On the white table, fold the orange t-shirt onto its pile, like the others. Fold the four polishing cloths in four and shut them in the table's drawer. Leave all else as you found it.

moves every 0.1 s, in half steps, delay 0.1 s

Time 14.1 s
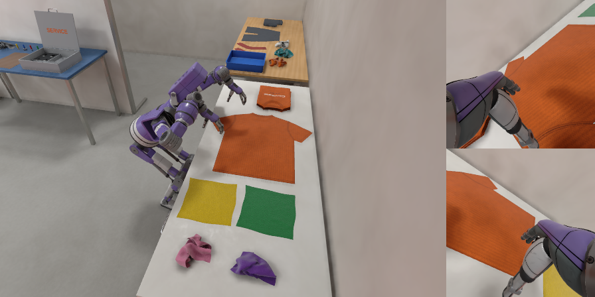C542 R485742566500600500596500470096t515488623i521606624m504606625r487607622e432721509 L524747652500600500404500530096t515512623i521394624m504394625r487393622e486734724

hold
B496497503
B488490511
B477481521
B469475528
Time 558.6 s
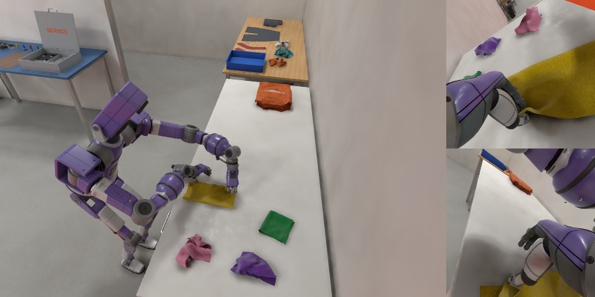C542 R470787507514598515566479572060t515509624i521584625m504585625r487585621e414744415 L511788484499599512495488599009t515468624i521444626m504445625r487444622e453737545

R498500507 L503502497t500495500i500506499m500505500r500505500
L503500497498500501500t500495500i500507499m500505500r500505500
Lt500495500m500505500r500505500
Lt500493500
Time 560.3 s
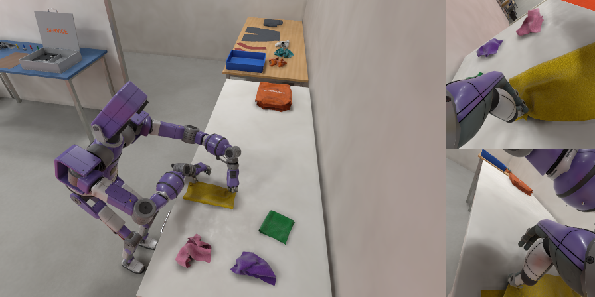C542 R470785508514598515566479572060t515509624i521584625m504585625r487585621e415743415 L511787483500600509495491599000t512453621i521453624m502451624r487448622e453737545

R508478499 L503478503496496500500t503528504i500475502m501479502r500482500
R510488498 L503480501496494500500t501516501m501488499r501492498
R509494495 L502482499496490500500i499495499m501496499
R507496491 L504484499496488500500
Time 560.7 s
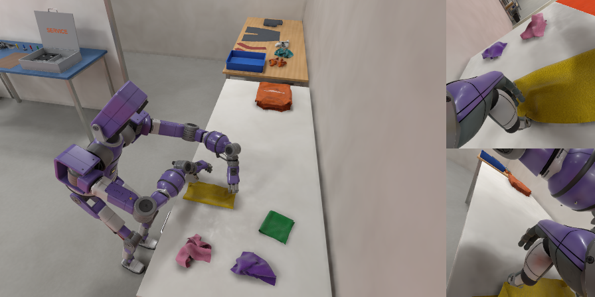C542 R471781508514598515567479572060t515509624i521584625m504585625r487585621e416740415 L512782484500600506491494599038t515480624i522427626m503427625r487426622e453736548

R508498486 L504486499497486499500
R509498484 L503488497497486499500
R509498479 L501490497496486500500
R508498476 L503490497496488500500
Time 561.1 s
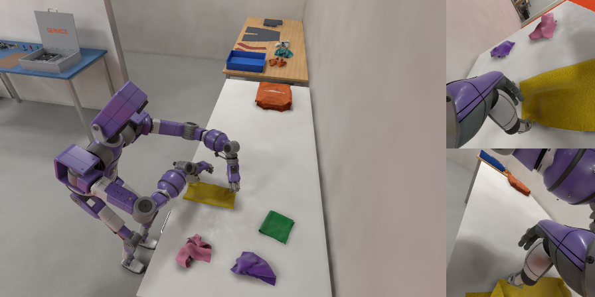C542 R473781505514598515566479572060t515509624i521584625m504585625r487585621e416739413 L512779483500600504481496598040t515481624i521426625m503426625r487425621e452736550

R509498471 L504492499497488499500
R508500469e496486478 L502494495497488499500
R506500470e500476477 L502496495497488499500
R505500473e499478479 L502498495498490501500
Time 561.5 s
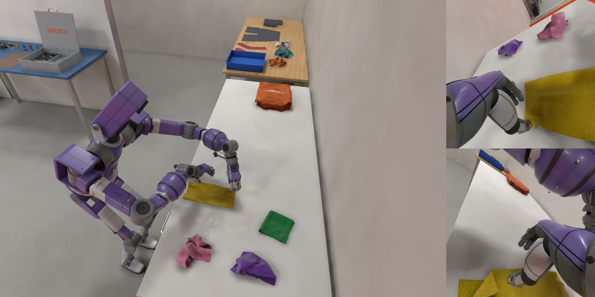C542 R475780499514598515566479572060t515509624i521584625m504585625r487585621e415736408 L513778482500600502472499596040t515481624i521426625m503426625r487425621e452736552

R504500477e496488484 L503498497498492501500
R503500484e496494489 L501498497498494501500
R501500491 L500500500
hold
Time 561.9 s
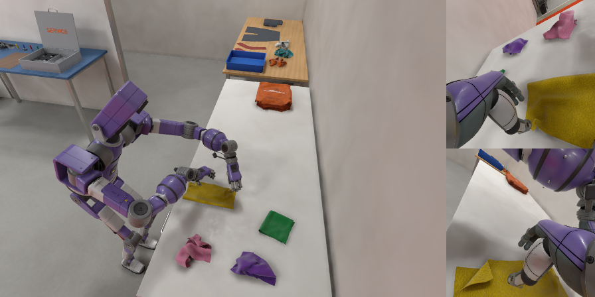C542 R476780495514598515567479572060t515509624i521584625m504585625r487585621e414734406 L513778482500600500467500594040t515481624i521426625m503426625r487425621e452736552

hold
R498504501
R496510501
R494516500
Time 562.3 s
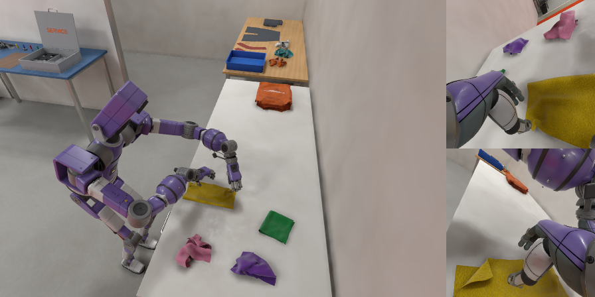C542 R475781495514598515566479572060t515509624i521584625m504585625r487585621e414735406 L513778482500600500467500594040t515481624i521426625m503426625r487425621e452736552

R492518501499500498500
R490520502
R487520500
R487516500
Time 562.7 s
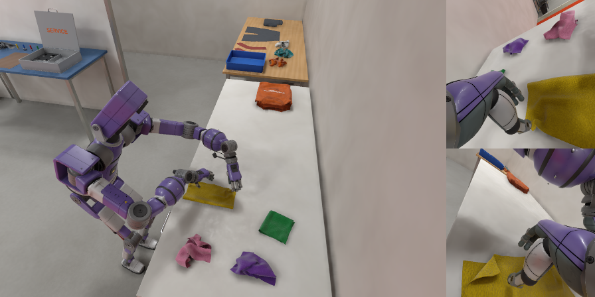C542 R473785495515598515566479572060t515509624i521584625m504585625r487585621e412738405 L513778482500600500467500594040t515481624i521426625m503426625r487425621e452736552

R488512502
R488506507
R487504511
R487500517
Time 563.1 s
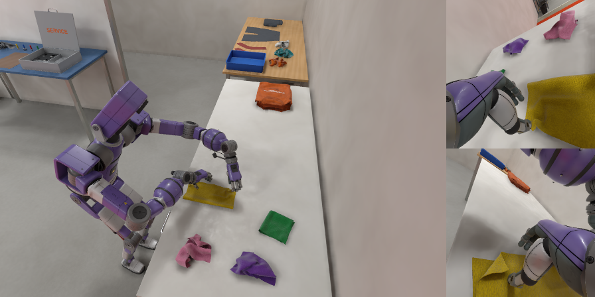C542 R470787496515598515566479572060t515509624i521584625m504585625r487585621e412740406 L513777482500600500467500594040t515481624i521426625m503426625r487425621e452736552

R487500522
R487500524
R487502524
R487500522
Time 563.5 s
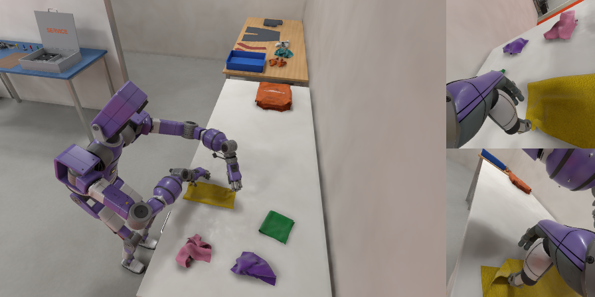C542 R468787501515598515566479572060t515509624i521584625m504585625r487585621e412741408 L513777482500600500467500594040t515481624i521426625m503426625r487425621e452736552

R486500520
R487500522
R487500522
R486502520
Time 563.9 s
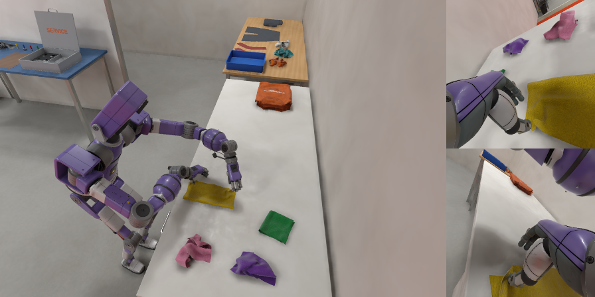C542 R465787506515598515566479572060t515509624i521584625m504585625r487585621e413743411 L513777482500600500467500594040t515481624i521426625m503426625r487425621e452736552

R484502521
R486500520
R487500517
R490498514
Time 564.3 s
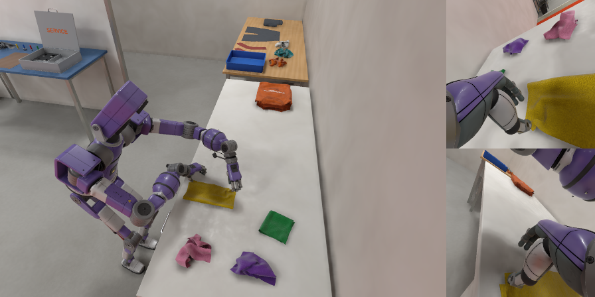C542 R462787510515598515566479572060t515509624i521584625m504585625r487585621e413745414 L513777482500600500467500594040t515481624i521426625m503426625r487425621e452736552

R490496514
R492490514
R493486511
R496480508
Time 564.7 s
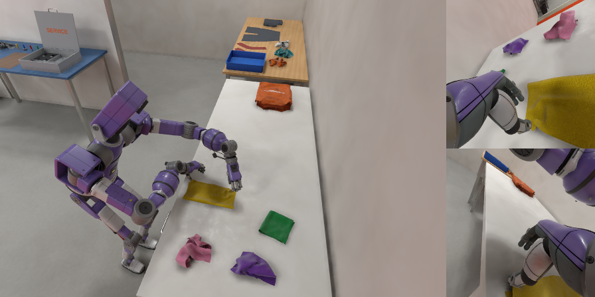C542 R460785512515598515566479572060t515509624i521584625m504585625r487585621e414744416 L513777482500600500467500594040t515481624i521426625m503426625r487425621e452736552

R496480508
R498484505
R500488504
hold
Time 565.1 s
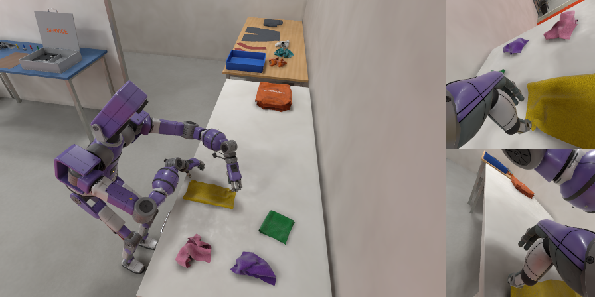C542 R460782514515598515566479572060t515509624i521584625m504585625r487585621e415743416 L513777482500600500467500594040t515481624i521426625m503426625r487425621e452736552

hold
hold
R500498494498504501500t500507500i500495500m500495500r500495500 L501500502499498498500t500505500i500495500m501494500r500495500
R501496485499508503500 L501498504499496498500
R502492476497510503500i500495500m500495500r500495500 L501496508500494500500
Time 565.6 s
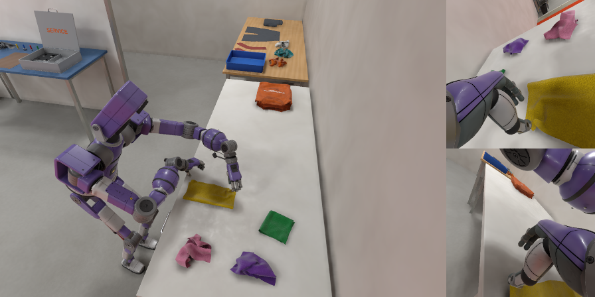C542 R460781513515598514568480571055t515512624i521582625m504582625r487582621e415743416 L513778482501600500466500594045t515483624i521423625m504423625r487423621e451736553

R503490469498514505500i500498500m500499500r500497500 L502494510500490500500m500499500
R505488462498516505500t501512499i500493500m500497500 L500492511500488500500
R506490457496518506500t500502500i500498500m500499500 L499492513500488500500
R506490457496520506500t501511499i500493500m500496500 L499492515500488500500
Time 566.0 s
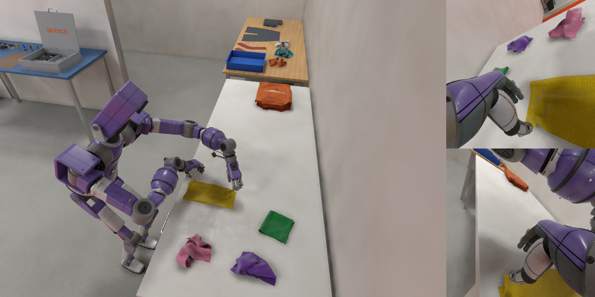C542 R460779505512599511576483563042t515520624i521576625m504579625r487578621e414741412 L514776484501600500459500591050t515486624i521421625m504421625r487420621e451736556

R508490459496520506500t499494501i500503500m500499500 L499494515500488500500
R509492460496520506500 L497494516500488500500
R511494460494520507500t499493501i500504500 L497496516500486500500
R510496462494520507500 L497496516500486500500
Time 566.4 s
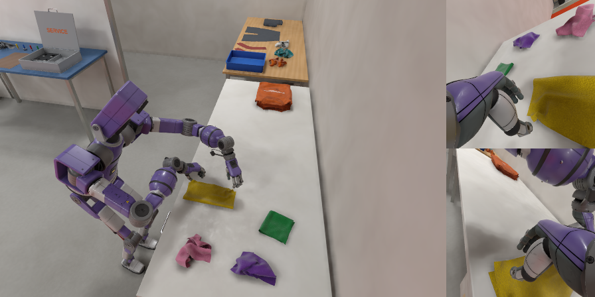C542 R462777496509599507585489552044t515518625i521577625m504577625r487578621e413739408 L513775487501600500451500587050t515486624i521421625m504421625r487420621e449735560

R511496466496520506500 L498498518500488500500
R513498465498520505500 L498498518500488500500
R515500465498520505500 L496500518500486500500
R515500465499522503500 L494500519500486500500
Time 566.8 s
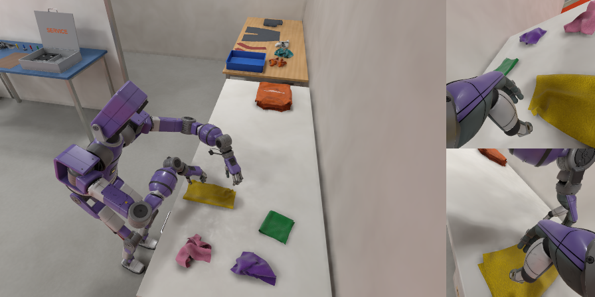C542 R464777489506600503592494539046t515517625i521577625m504577625r487578621e413738406 L513774491501600500443500582050t515486624i521421625m504421625r487420621e447735564

R517502466499522503500 L492500520500486500500
R518504468499520503500 L491500521500486500500
R518504468499520503500 L489500523500486500500
R520502467499522503500 L487500524500486500500
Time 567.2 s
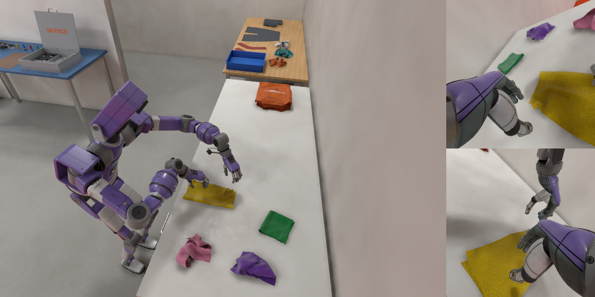C542 R468777481504600501597496524046t515517625i521577625m504577625r487578621e412738405 L511774496501600500434500575050t515486624i521421625m504421625r487420621e445735569

R522504466499522503500 L486500524500486500500e487490528
R521506469499520503500 L483500523501486502500
R521508471499520503500 L481500524501486502500
R521506475499522503500 L480500520500486500500
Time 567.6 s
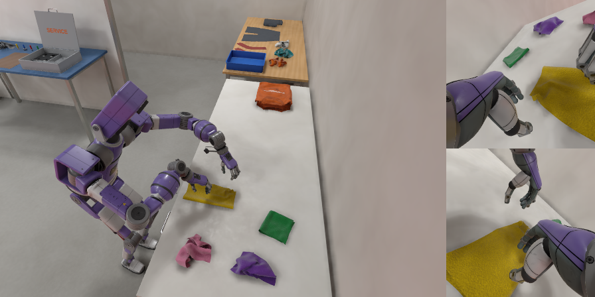C542 R472778474502600500600498508046t515517625i521577625m504577625r487578621e412738405 L508774501500600501427500568050t515486624i521421625m504421625r487420621e442733575

R520508478499522503500 L477500519500486500500
R518510480501520502500 L475500518500486500500
R518512480501520502500 L473500519500486500500
R518516485498518501500 L465504515500484500500
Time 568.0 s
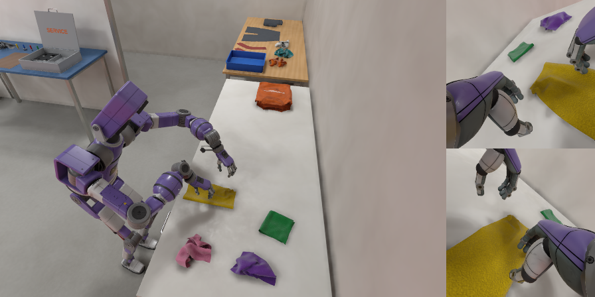C542 R476780470500600500600500493046t515517625i521577625m504577625r487578621e413739406 L503774505501600500420501560050t515486624i521421625m504421625r487420621e438732580

R517524487498516501500e499516515 L461504515500480500500
R512530491500514500500e498518511 L458504513501482502500
R510530492500512500500e500506506 L457504511501484502500
R509524495500508500500e505494502 L465506509500488500500
